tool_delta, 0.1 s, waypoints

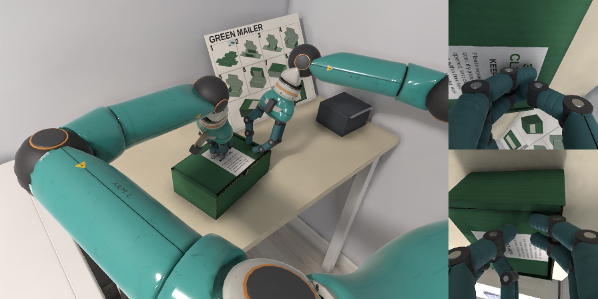R 85 522 659, -42 90 -13, 70 22 -68, 13, tips 0 -16 145, 12 14 146, -12 15 147. L -11 528 647, 5 90 43, -81 -22 55, 0, tips 0 0 141, 12 5 142, -12 3 143. Base. Camera 617, 1 64 77, 100 -2 0

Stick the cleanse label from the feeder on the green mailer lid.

R503500504501502500504t500501500i500509504m500500500 L484502511500500500501t500479485i500515491m500518489 B500500500
